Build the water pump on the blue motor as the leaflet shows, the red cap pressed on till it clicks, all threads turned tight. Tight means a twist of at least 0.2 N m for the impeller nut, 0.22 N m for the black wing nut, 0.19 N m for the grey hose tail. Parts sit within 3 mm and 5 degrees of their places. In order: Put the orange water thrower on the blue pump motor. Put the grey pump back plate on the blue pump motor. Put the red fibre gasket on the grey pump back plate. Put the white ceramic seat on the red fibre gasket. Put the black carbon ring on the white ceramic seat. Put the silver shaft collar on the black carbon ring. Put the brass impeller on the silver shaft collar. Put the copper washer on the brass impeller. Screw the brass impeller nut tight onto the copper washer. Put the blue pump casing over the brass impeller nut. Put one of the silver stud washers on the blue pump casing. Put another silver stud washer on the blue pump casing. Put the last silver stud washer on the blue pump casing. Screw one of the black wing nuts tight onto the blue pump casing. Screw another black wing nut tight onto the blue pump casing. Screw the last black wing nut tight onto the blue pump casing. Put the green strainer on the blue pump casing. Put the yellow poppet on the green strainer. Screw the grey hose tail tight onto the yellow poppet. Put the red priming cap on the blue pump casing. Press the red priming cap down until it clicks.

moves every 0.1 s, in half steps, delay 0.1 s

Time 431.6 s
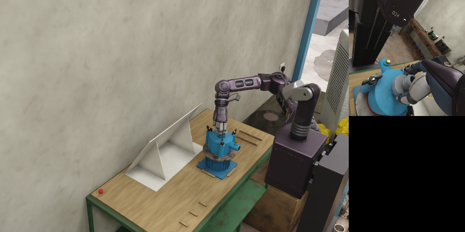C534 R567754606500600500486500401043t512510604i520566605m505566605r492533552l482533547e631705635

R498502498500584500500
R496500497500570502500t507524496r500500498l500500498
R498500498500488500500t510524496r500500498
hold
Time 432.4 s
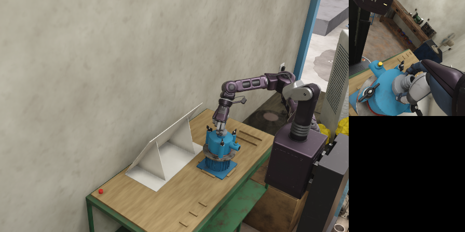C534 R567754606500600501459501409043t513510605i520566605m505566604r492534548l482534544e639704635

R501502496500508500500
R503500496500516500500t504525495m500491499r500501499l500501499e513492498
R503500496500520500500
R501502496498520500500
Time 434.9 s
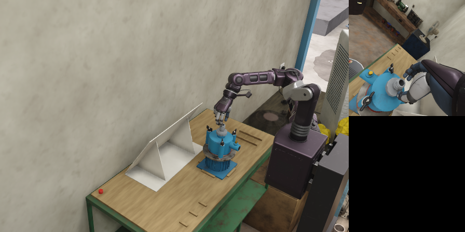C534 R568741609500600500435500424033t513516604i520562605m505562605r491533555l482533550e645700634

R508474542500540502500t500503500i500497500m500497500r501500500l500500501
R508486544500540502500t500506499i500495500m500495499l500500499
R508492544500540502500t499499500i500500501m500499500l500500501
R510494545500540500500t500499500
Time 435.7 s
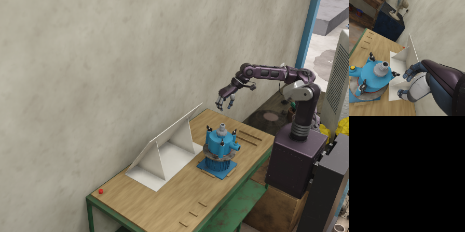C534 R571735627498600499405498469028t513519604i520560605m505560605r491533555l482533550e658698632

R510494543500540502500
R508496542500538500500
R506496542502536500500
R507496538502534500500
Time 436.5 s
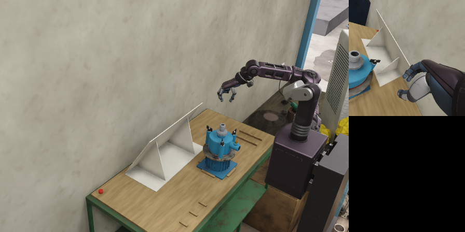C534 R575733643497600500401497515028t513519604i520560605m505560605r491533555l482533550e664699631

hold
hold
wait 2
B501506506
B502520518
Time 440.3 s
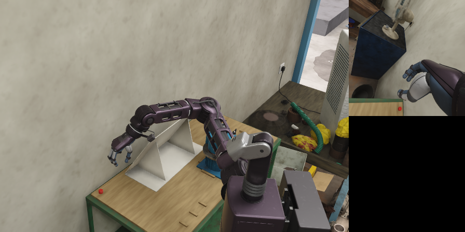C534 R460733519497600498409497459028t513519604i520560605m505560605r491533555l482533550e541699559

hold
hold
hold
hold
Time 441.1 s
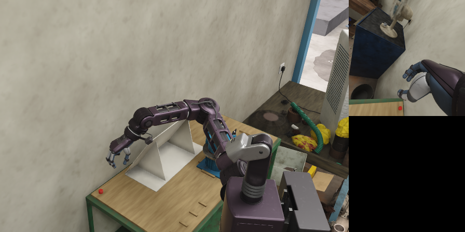C534 R458737520497600499407497464028t513519604i520560605m505560605r491533555l482533550e540700559

R466578542500540500500
R463580544502540500500
R463580544502542500500e476530498
R463580544502542502500e471528494
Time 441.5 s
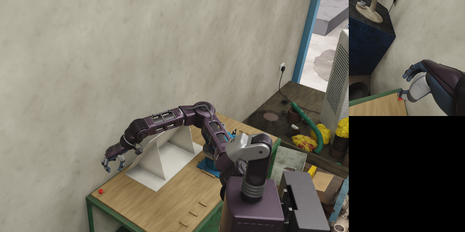C534 R451752529497600499401497489028t513519604i520560605m505560605r491533555l482533550e537705559

R465580546500542502500e465520489
R463578546502542502500e462524487
R463578544502542500500e456536484
R463580544502542500500
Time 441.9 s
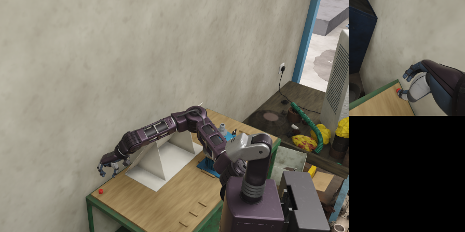C534 R444768538497600500402497518028t513519604i520560605m505560605r491533555l482533550e530709557

R463580544500542500500
R466576542500540502500
R469568537502536502500
R473558534502532500500
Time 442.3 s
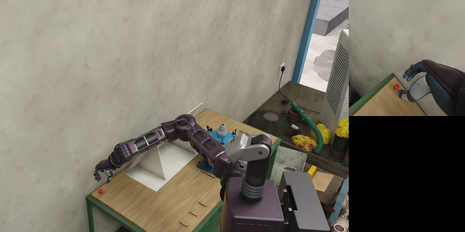C534 R436784547498600501411498545028t513519604i520560605m505560605r491533555l482533550e520717552

R479542525502524500500
R486530518502518500500
R495516507
hold
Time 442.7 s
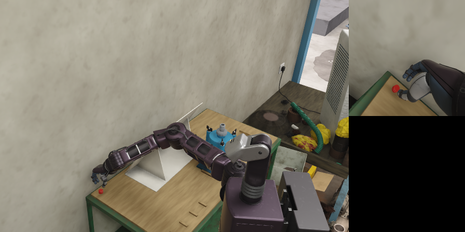C534 R432794553498600502420497560028t513519604i520560605m505560605r491533555l482533550e513723547

R500498498500500502500
hold
hold
R502522502
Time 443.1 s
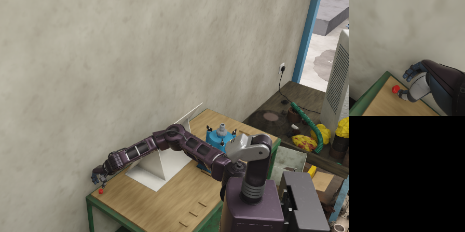C534 R431795554497600502421497561028t513519604i520560605m505559605r491533555l482533550e513723546

R501542504
R501550504m500501501e486526487
R500540500e488518488
R500526500
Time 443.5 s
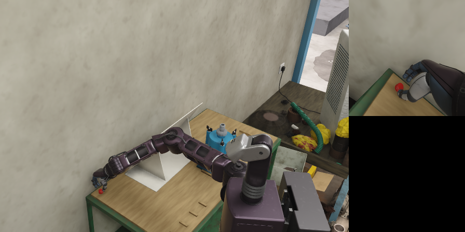C534 R431801554497600502421496561027t513519604i520560605m505558605r491533555l482533550e511727545

R500514500t500504500i500495500m500495500
Rm500494500
R500502498i500494500m500494500
Rt500503501i500494500m500494500
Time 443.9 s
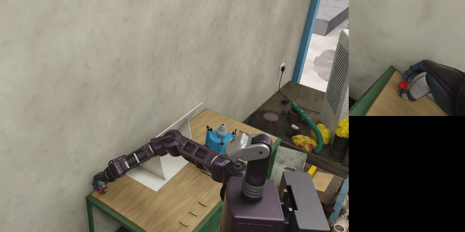C534 R431805555497600502421496561021t513522604i520556605m505555606r491533555l482533550e510729544

Rt500503501i500494500m500494500
Rt500499500i500494500m500498499
Ri500494500m500500499
Ri500494499
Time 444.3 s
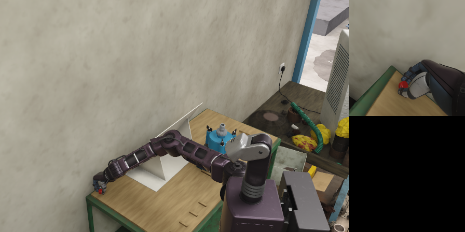C534 R431805555497600502421497561015t513522605i520550606m505550606r491533555l482533550e510729544

Rt500508499i499498499m500497499
Rt501512498i499499499m500495499r500501498l500500498
Rt501510498i499500499m500496499r500500497
Ri499497499m499495498l501500498
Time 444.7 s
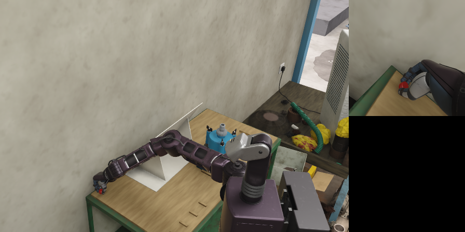C534 R431805555497600502421497561013t513523605i520548606m506550606r491534555l482533550e510729544

Rt500509497i499496498m499494497r500500498l501501498
Rr500500498
Rt500509498r500500498l500500498
Rr500500498l500500498
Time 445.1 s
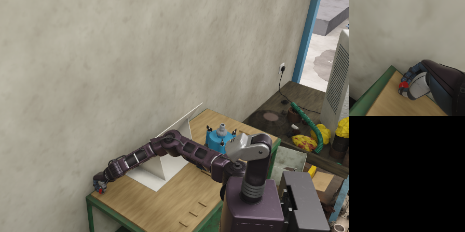C534 R431805555497600502421497561012t513524604i520548605m505550605r491534552l482534547e510729544

hold
Ri500497499r500501498l500501498
hold
hold
R502476498
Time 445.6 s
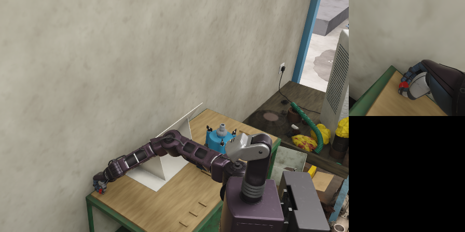C534 R431805555497600502421497561012t513524605i520547605m505549605r492534549l482534544e510729544

R505452497r500501499l500500499
R507424497
R507406493
R509394494
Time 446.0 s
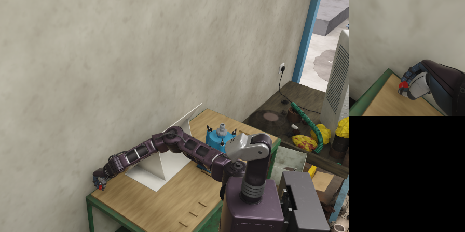C534 R431797555497600502421496561012t513524605i520547605m505549605r492535548l481535543e513725546

R512390492t499510498m500494498r500501499e523442517
R512388492t499512497
R512388492t500513496i499496499m500493497
R512388492m500492496
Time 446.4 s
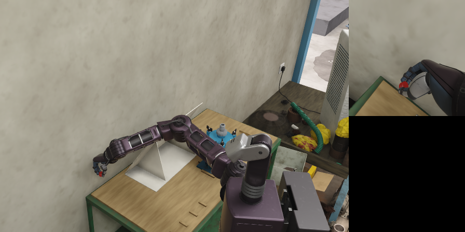C534 R433776554497600502421496561012t513524605i520547605m505550606r492536547l481535543e518714550

R512392492500500498500
R512390492
R512394492e513458498
R511400494e511458496
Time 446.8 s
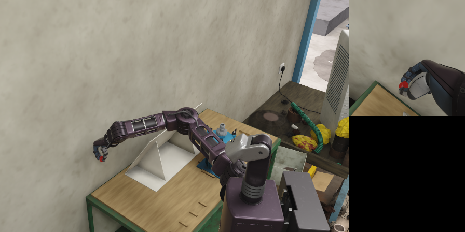C534 R435754553497600502421497561012t513524604i520547605m506550605r492536547l481535543e522706551

R509412494
R507428493
R505446495
R503468496
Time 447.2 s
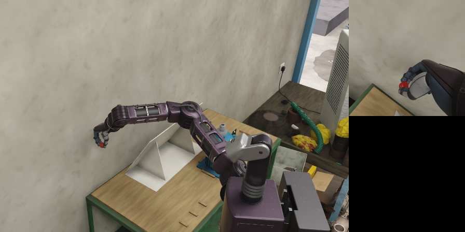C534 R437736552498600502421497561012t513524604i520547605m506550605r492536547l481535543e523699551

hold
hold
hold
B499501497
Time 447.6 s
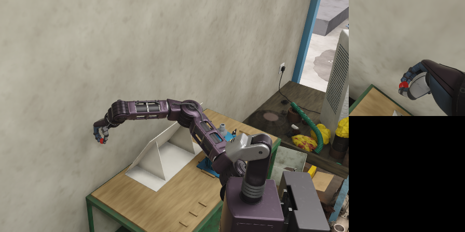C534 R437732552498600502421497561012t513524604i520547605m506550605r492536547l481535543e523698550

B495504488
B490509474
B484514460
Rt501513497m499491496l500501500 B479518447
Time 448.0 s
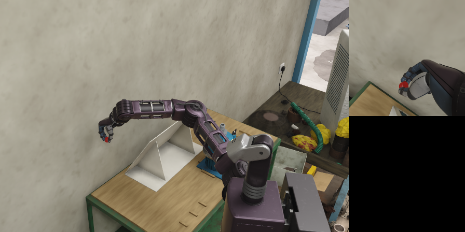C534 R444733556498600502424497565012t513524604i520547605m506550605r492536547l481535543e529698550

B475521436
B474524429
B472527423
B471527422
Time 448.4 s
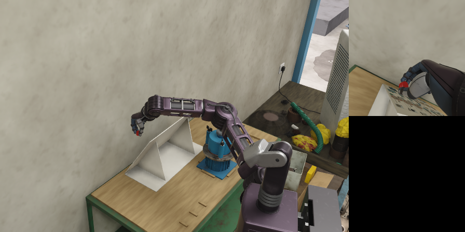C534 R477733569498600502437497578011t513524605i520547605m506550605r492536547l481535543e556698548

B470527422
B471526425
B474524431
B477521438
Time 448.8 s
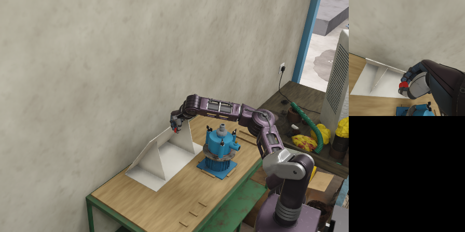C534 R517732575499600503456497590011t513524605i520547605m506550605r492536547l481535543e590698538

B481517450
B486513462
B491508475
hold
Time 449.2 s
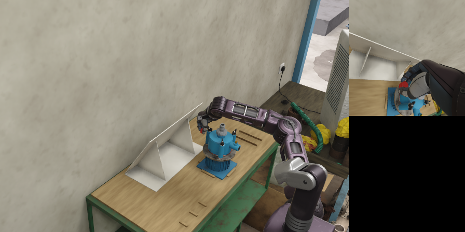C534 R542732575499600503469497595011t513524605i520547605m506550605r492536547l481535543e611698527

hold
hold
R517506507500492500500 B500500499
R540510516500482500500
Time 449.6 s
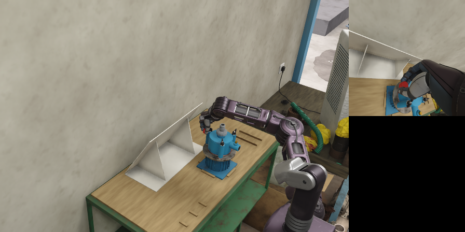C534 R543733576499600503469497595011t513524605i520547605m506550605r492536547l481535543e614698525

R568520527500472500500
R582528538500464500500
R592532544500460500500
R591532546500460500500
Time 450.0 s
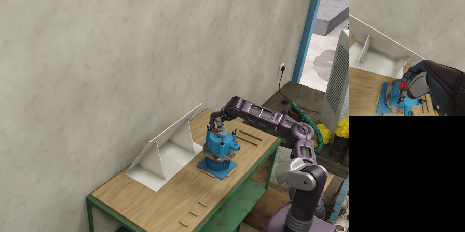C534 R558738583499600502450497587011t513524605i520547605m506550605r492536547l481535543e625703526

R590532543500460500500
R588534543500462500500
R578534537502466500500
R565536531502472500500
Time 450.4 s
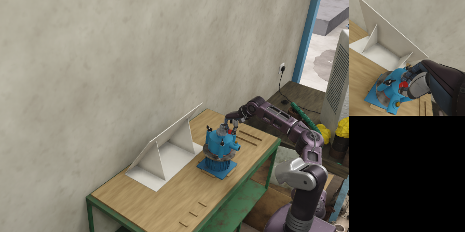C534 R576744592498600501429497571011t513524605i520547605m506550605r492536547l481535543e635711525

R541536518502480500500
R522534510500488500500
R508522501i499497499m499490495
hold
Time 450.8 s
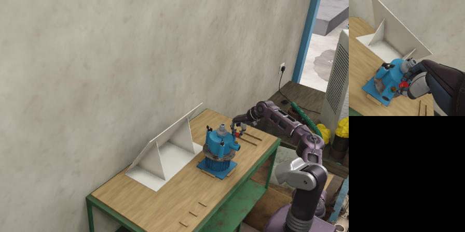C534 R583752596497600501421497561011t513524605i520547605m506550605r492536547l481535543e636714525

hold
hold
Rt500511496i500498499m499492496
Rt499509497m499493497
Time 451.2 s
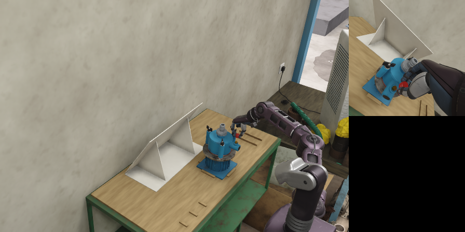C534 R584752596497600501421497561012t514524605i520547605m505549605r492536547l481535543e636715525

R497498495
hold
Ri499498500
hold
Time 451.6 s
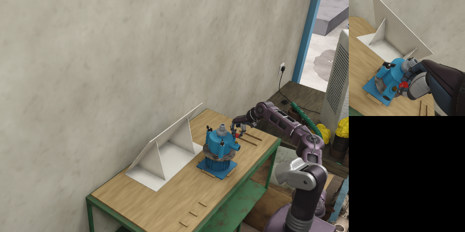C534 R583752596497600501421497561012t513524604i520548605m505549605r492536547l481535543e636714525

hold
R496506491503500496500
R492514486503500493500
R492516488503500494500
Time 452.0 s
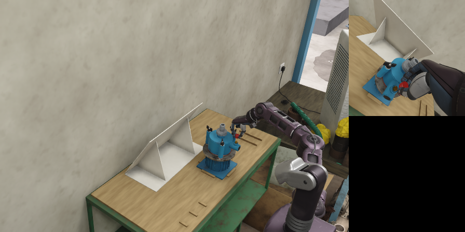C534 R583753595499600502421498561012t513524604i520548606m505549605r492536547l481535543e636715524

R495516493e500496500
R499520496
R500520498t499507498i500498499m500495498
R500518498t500502500i500499500m500498500
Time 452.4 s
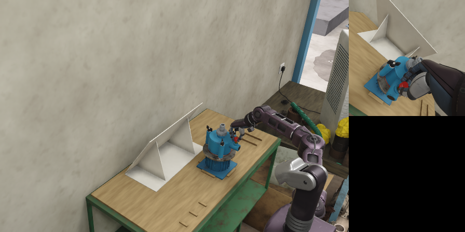C534 R582757594501600503421498561012t513524604i520548606m505549605r492536547l481535543e637714524

R501510496t500499500i500501500m500501500
R499508496t500497500i500504500m500503500
Rt500495500i500506500m500505499
Rt500495500i500510500m500508500r500499504l501499503
